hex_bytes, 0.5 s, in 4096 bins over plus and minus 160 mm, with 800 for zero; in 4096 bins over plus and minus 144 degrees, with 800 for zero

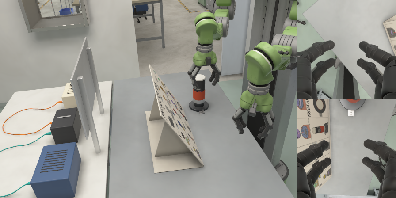R 193 565 1017, 0 100 1, 98 0 18, 61, tips 19 -38 146, 18 38 146, -18 38 146, -18 -38 147. L 294 574 690, 0 100 1, -88 0 48, 42, tips 18 29 147, 18 -29 147, -18 -29 146, -18 29 147. Base. Camera 1625, -4 53 85, 100 8 0

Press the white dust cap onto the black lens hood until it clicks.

6D77D37F78008008008328008008008008008008008008008008008007FB7FB7FD800800800AAE800800800800800800800800800800800800800800800
